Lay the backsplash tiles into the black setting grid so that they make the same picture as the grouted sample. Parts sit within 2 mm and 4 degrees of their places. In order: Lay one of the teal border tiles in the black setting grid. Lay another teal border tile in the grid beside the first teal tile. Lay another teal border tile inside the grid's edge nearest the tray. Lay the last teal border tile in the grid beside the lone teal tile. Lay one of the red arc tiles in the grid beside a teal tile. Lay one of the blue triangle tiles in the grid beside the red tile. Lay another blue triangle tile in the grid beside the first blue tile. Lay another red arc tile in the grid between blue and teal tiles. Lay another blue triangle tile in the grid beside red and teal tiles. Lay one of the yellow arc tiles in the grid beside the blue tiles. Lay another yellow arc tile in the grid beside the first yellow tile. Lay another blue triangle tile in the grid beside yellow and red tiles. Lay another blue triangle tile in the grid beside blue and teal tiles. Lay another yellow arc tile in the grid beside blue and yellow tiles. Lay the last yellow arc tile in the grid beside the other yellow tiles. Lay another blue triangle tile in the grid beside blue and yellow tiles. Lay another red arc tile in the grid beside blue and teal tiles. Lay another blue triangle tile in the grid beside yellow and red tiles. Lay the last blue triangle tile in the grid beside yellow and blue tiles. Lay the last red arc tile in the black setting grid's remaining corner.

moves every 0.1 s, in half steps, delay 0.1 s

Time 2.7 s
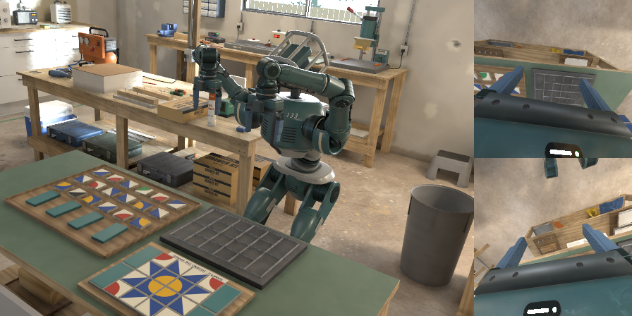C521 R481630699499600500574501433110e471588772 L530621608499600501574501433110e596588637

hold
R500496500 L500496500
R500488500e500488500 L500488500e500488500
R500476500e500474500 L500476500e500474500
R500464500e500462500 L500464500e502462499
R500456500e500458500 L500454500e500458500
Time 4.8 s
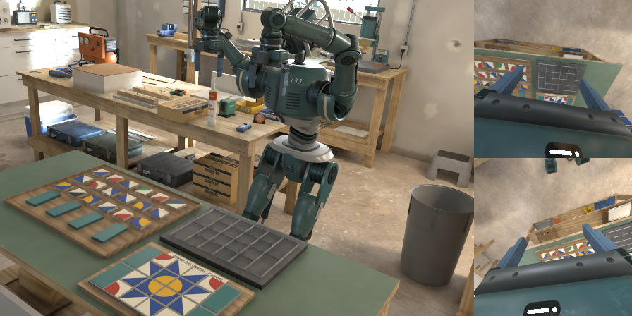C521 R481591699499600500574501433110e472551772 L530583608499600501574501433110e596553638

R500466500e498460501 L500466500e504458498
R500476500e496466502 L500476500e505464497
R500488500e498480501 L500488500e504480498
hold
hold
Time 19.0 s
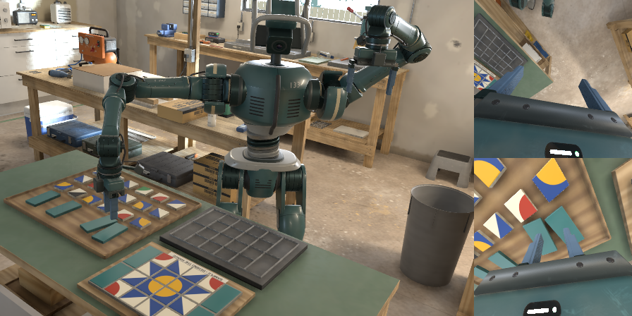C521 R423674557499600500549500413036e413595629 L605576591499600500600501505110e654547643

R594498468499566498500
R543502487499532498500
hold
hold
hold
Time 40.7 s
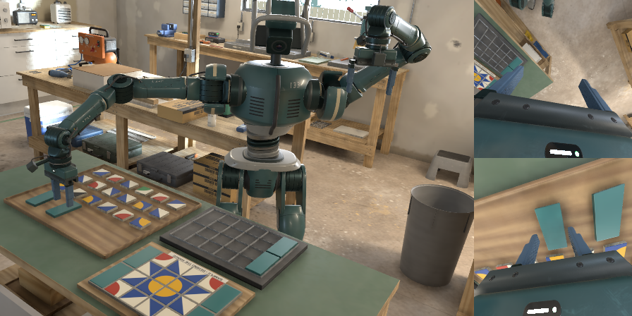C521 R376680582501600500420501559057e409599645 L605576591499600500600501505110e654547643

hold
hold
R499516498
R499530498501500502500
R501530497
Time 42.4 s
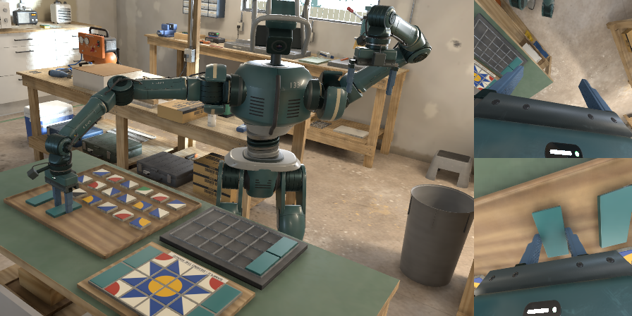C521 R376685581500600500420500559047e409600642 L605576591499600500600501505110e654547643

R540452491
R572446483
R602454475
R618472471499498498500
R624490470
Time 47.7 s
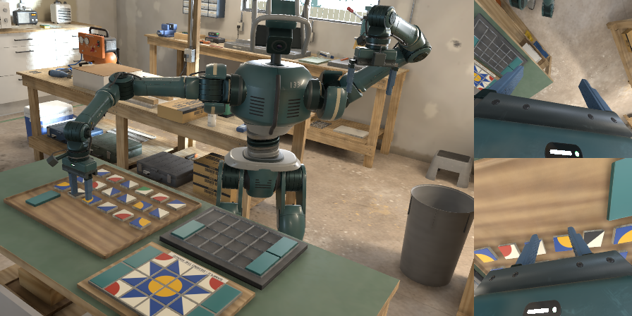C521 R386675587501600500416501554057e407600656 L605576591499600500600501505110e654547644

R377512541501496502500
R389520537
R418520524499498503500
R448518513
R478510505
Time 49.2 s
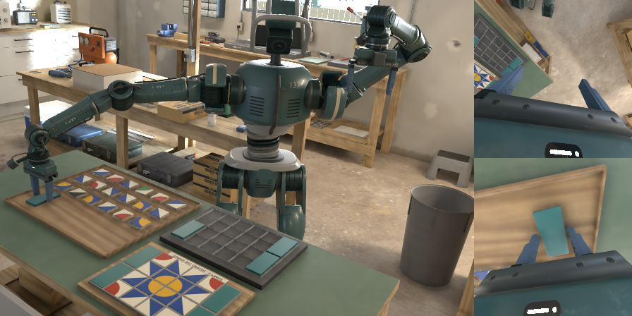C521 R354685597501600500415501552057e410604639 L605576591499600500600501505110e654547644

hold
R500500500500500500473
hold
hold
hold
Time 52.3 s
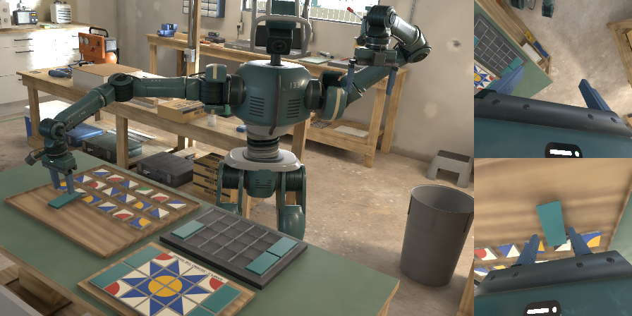C521 R373676595507599510414501552057e408600650 L605576591499600500600501505110e653547644

hold
R500510500499500498500
R498522501501500497500
R498534501
R500536500
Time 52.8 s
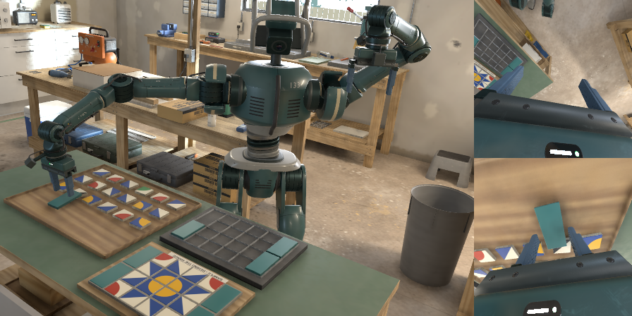C521 R372678595508599510414502552057e408600649 L605576591499600500600501505110e653547644

R502530499
R500518500
R500508500
R500502500499500498500
hold
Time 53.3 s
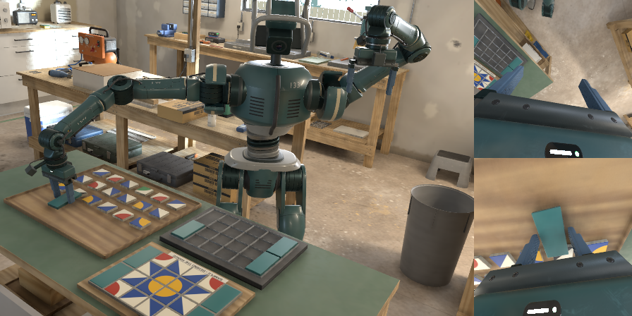C521 R372684595508599510414502552057e408601646 L605576591499600500600501505110e653547644

R500500500500500500473
hold
hold
hold
hold
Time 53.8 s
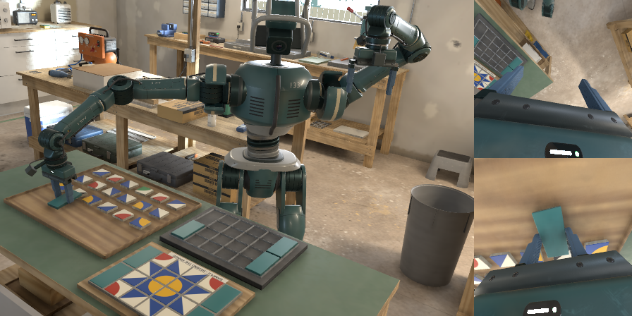C521 R372684595509599510414502552047e408601646 L605576591499600500600501505110e653547644

hold
R504486500
R513470498
R542456494
R575452488
R606460484498502501500
R621476483496502502500
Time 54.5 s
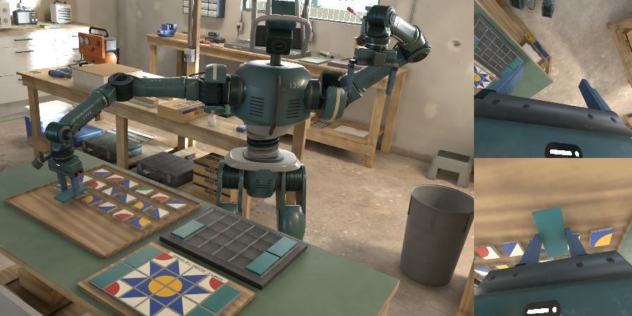C521 R381676594508599510414502551047e407600654 L605576591500600500600500505110e653547644

R629490481496502502500
R634498481498502501500e501504506
R634500481498504501500e503504492
R632500482496504502500e503502480
R634500481
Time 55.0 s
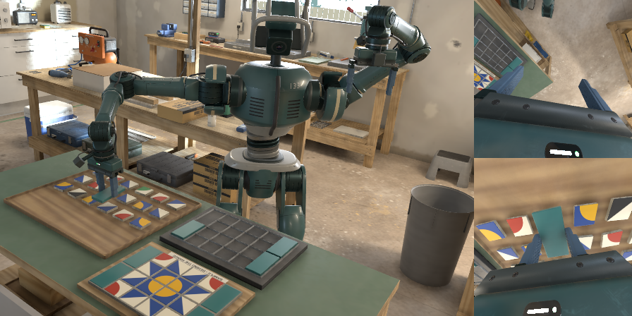C521 R413673589505600507415501553047e407600659 L605577591500600500600500505110e653547644

R634502481497502499500
R634500481496502502500
R632500482496502502500e510496427
R632498482496502502500e516492413
R632500482e526492401
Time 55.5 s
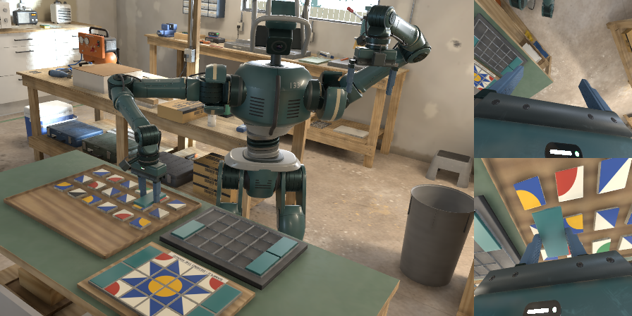C521 R448673585503600504416501555047e408599645 L605576591500600500600500505110e653547644

R629502481498504501500e536496394
R631506480496504502500e550498387
R626514483496502502500e560502393
R612522485496502502500e566506401
R579522488
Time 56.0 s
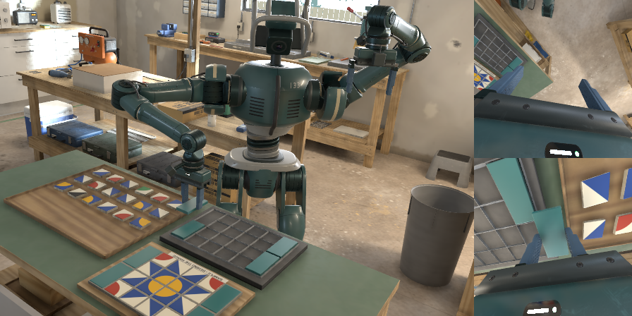C521 R482675580501600501417500556047e420598617 L605576591500600500600500505110e653547644

R546516494
R519508497
hold
hold
R500500500
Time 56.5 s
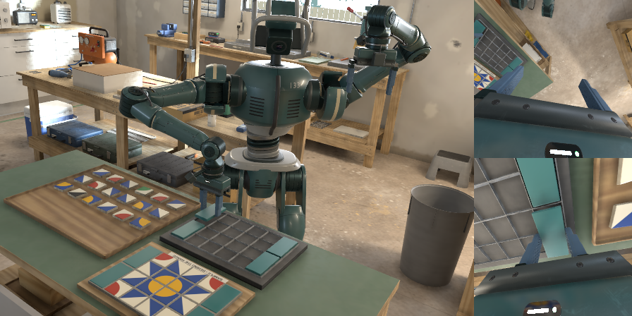C521 R494678579501600500418501557047e428600607 L605576591500600500600500505110e653547644

R500502500
R498508501499500498500
R498516501
R498518501499500498500
R500514500
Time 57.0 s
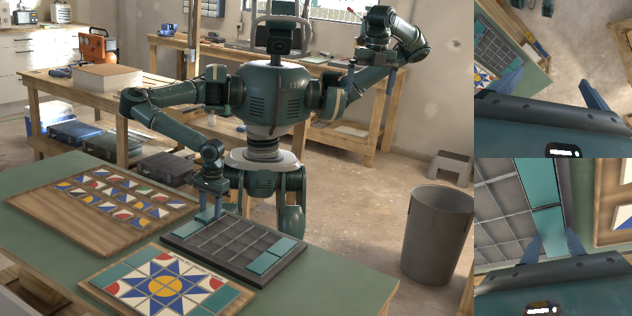C521 R493681579501600500418501557047e427601607 L605576591499600500600501505110e653547644

hold
hold
hold
R500500500500500500510
hold
hold
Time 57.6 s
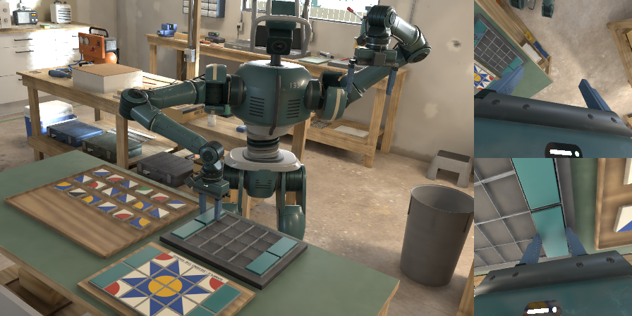C521 R493682579502600499418502557047e427602607 L605576591499600500600501505110e653547644

hold
R498494501
R493486504
R475476517
R446468539
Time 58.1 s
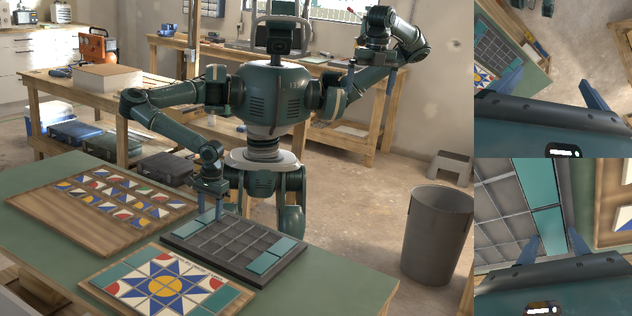C521 R493681579502600499418502557057e427601608 L605576591499600500600501505110e653547644

R419470557
R401480569
R393492575501502502500
R390500579
R395508576
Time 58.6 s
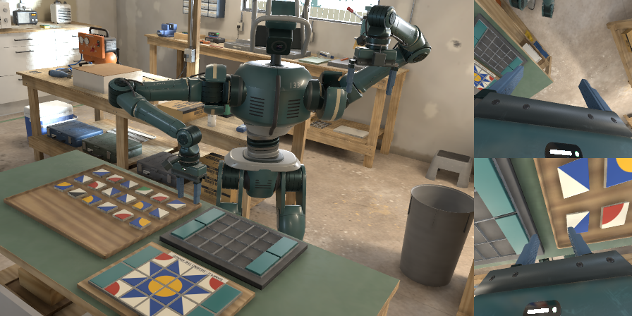C521 R472675594502600499418502558057e411600635 L605576591499600500600501505110e653547644

R400518572
R417522558502500504500
R445520537
R473512518e506504533
R490506507
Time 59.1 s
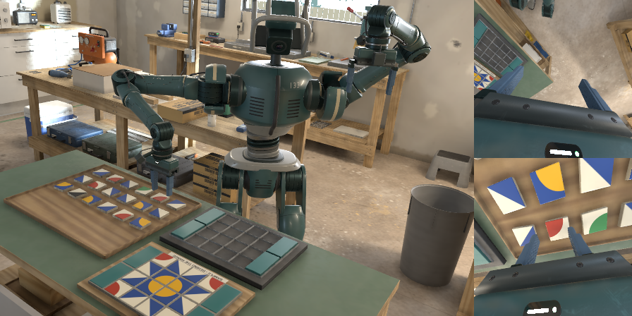C521 R450679609501600500418501558057e407600667 L605576591499600500600501505110e653547644

hold
hold
hold
R501516502
R500530504500498500500
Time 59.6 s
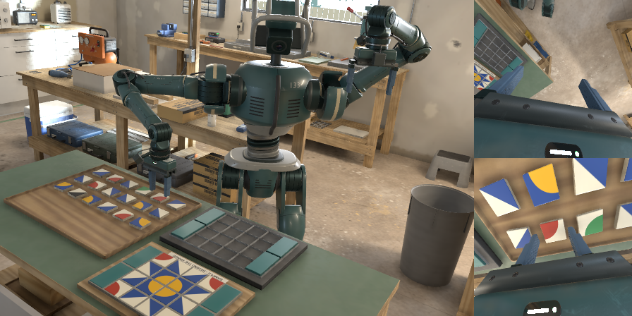C521 R448680610500600500418500558057e408600669 L605576591499600500600501505110e653547644

R500528504
R500516500
R500508500
hold
hold
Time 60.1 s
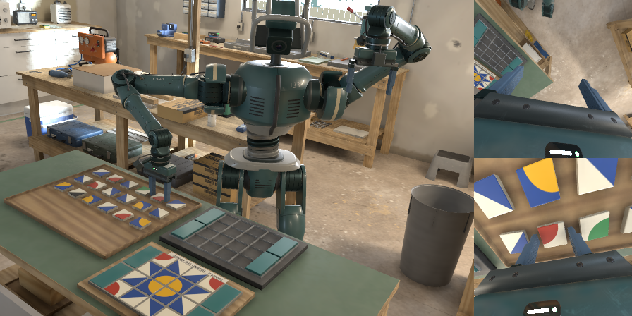C521 R448685611500600500418500557057e407600667 L605576591499600500600501505110e653547644

R500500500500500500473
hold
hold
hold
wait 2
R503484496
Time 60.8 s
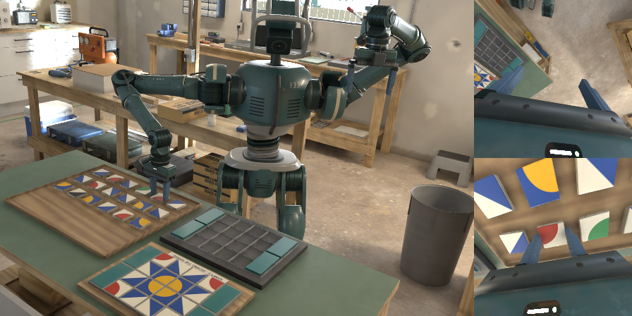C521 R448685611500600500418500557047e407600667 L605576591499600500600501505110e653547644

R508468489
R526452464
R549446437
R569458411
R580476394
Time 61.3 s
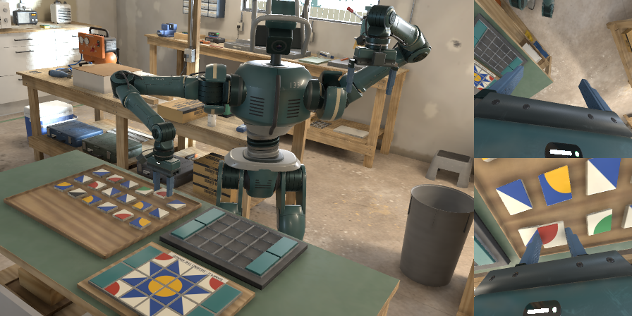C521 R453676604500600500418500557047e407600660 L605576591500600500600501505110e653547644

R585490389
R585498389e550488353
R585500389e564490362
R586500388e576492376
R586502391e582500388
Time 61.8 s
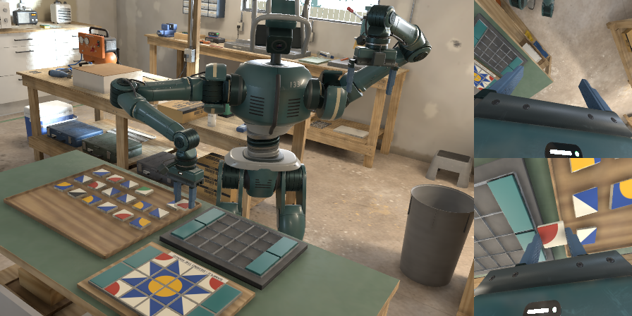C521 R475673576500600501418499557047e418598620 L605576591500600500600500505110e654546644

R586500388e590500400
R585500389499500498500
R583502390
R584504387
R581506391
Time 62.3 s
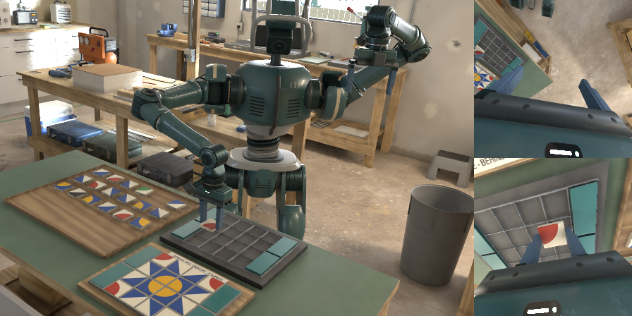C521 R497673547500600501418500557047e442599595 L605576591500600500600500505110e653547644

R574514399
R566520410
R548522432
R531518455
R510512477
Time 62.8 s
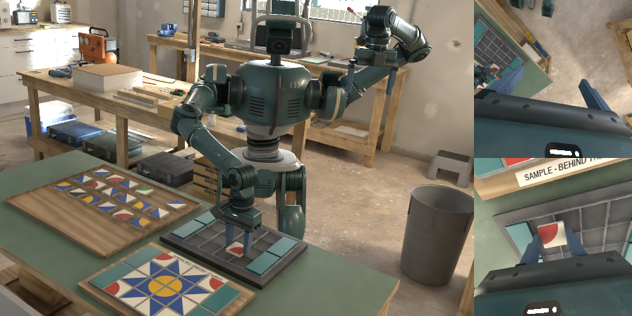C521 R517677524501600501418500557047e474605583 L605576591500600500600500505110e653547644

R503506492
hold
hold
R497508499
R497516499
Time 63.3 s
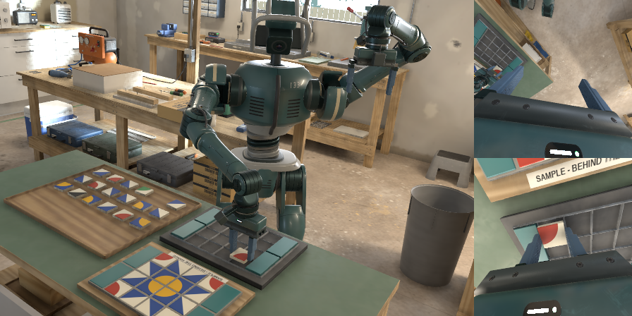C521 R518678521501600500418500557047e479607583 L605576591500600500600501505110e653547644

R500516500
R500508500
R500504500
hold
hold
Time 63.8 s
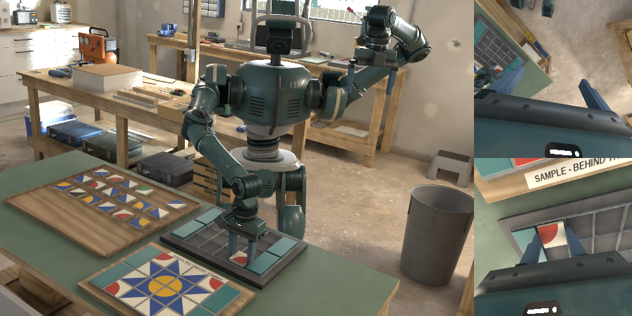C521 R518681521501600500418500557047e479609583 L605576591499600500600501505110e653547644

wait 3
R500498500500500500510
hold
R500500500
hold
hold
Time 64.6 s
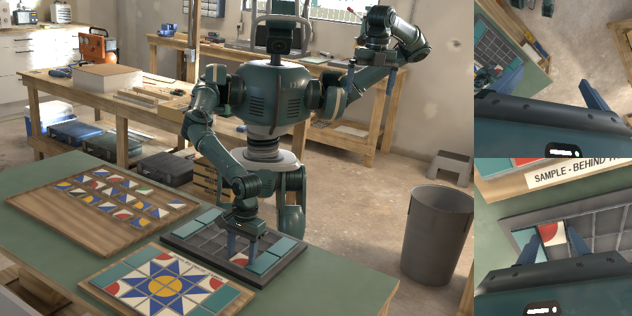C521 R518681521501600500418500557057e479609583 L605576591499600500600501505110e653547644

R496494502
R492486506
R469478518
R440474537
R408474554
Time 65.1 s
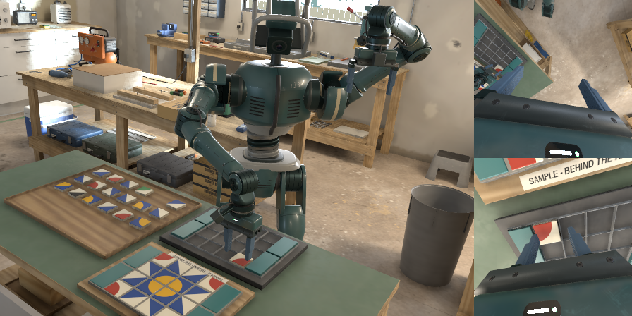C521 R514678523500600500418500557057e474607583 L605577591499600500600501505110e653547644

R394482566
R384492573
R381498575e381478566
R381500575
R383500574
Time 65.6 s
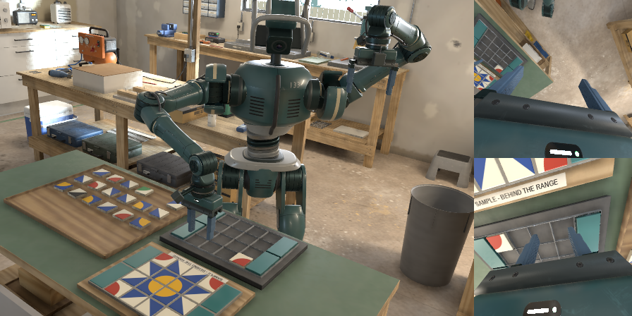C521 R486674540501600500418501557057e442600595 L605576591499600500600501505110e654547644

R383500574
R380500573
R383500574501498502500
R383500574
R383500574
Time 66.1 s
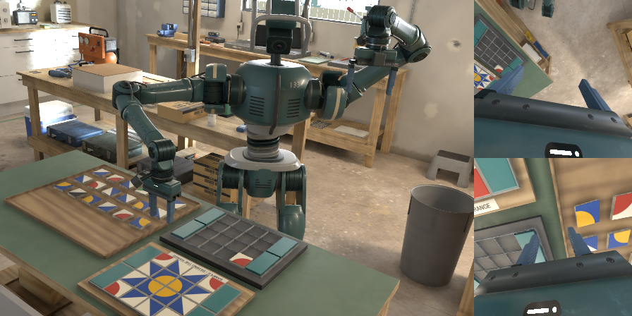C521 R455675559500600500418500557057e419599619 L605576591499600500600501505110e654547644

R384500571
R382502572
R383504574
R386512572
R394520566
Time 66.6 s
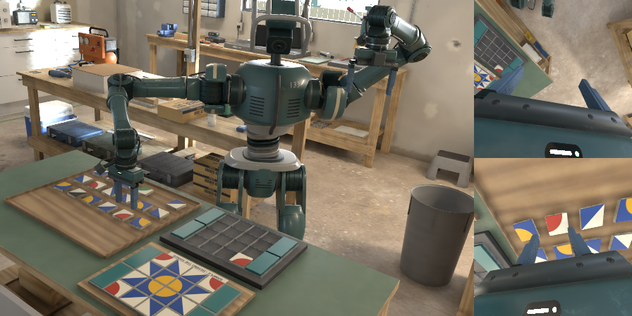C521 R425675578500600500417500556057e408599646 L605576591499600500600501505110e654547644

R416522552
R447520532e500504531
R474512515e502506513
Re503504505
hold
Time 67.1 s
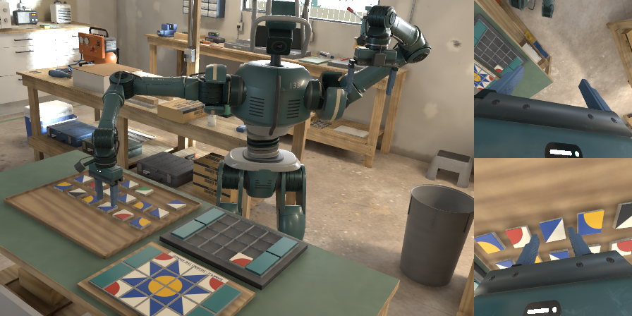C521 R409680588500600500418500557057e407600659 L605576591499600500600501505110e653547644

hold
R500504500
R500516500500498500500
R500528500
R500528500
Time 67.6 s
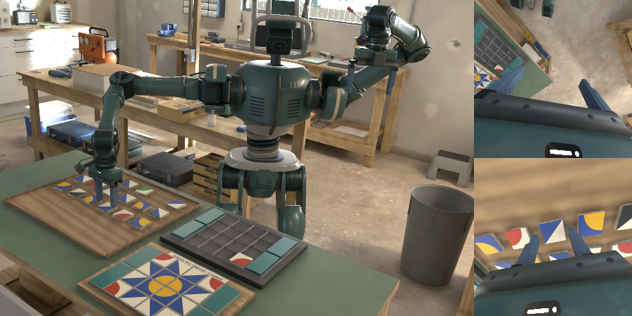C521 R409682588500600500417500556057e407600658 L605576591499600500600501505110e653547644

R500518500
R500508500
hold
hold
R500500500500500500473
hold
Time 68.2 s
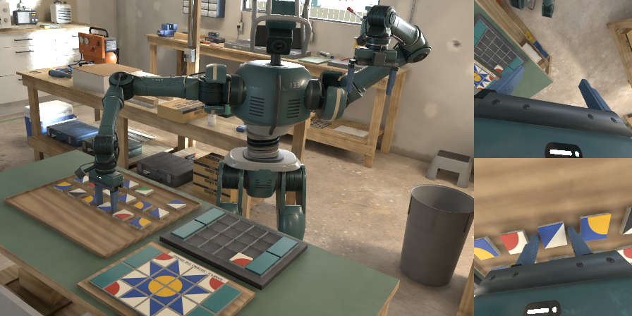C521 R409685588500600500417500556057e407600657 L605576591499600500600501505110e653547644

hold
hold
hold
hold
R504486498
R512468494
